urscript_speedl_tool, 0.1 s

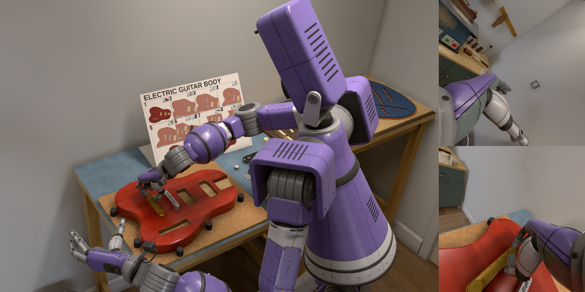R -174 1115 1251, 0 100 -1, -85 0 53, 5, tips 17 32 106, 18 60 108, 6 44 64, -10 42 57. L -248 871 859, -32 0 95, 94 -12 32, 96, tips 15 12 123, 21 -106 124, 4 -106 125, -13 -107 122. Base. Camera 1181, 3 58 81, 100 -5 0

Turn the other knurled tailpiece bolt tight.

speedl(in_tool([0.004, -0.011, 0.000, 0.03, -0.05, 1.93]), a=5) # right
rq_move(255) # right
set_thumb([0.000, 0.000, 0.000]) # right
set_index([0.000, 0.000, 0.000]) # right
set_middle([0.000, 0.000, 0.000]) # right
set_ring([0.000, 0.000, 0.000]) # right
speedl(in_tool([0.000, 0.000, 0.000, 0.00, 0.00, 0.00]), a=5) # left
rq_move(0) # left
set_thumb([0.000, 0.000, 0.000]) # left
set_index([0.000, 0.000, 0.000]) # left
set_middle([0.000, 0.000, 0.000]) # left
set_ring([0.000, 0.000, 0.000]) # left
set_base([0.000, 0.000, 0.00])
